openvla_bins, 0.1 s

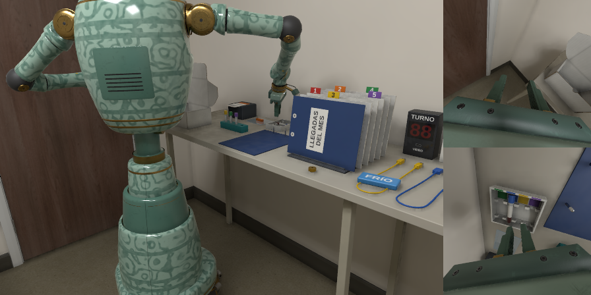R 269 -167 1591, 4 81 58, -42 54 -73, 16. L -534 -253 1693, 32 29 90, 95 -13 -29, 45. Base. Camera 437, -5 -95 -32

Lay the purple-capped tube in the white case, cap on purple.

118 126 122 127 116 97 37 128 128 128 128 128 128 104 128 128 128
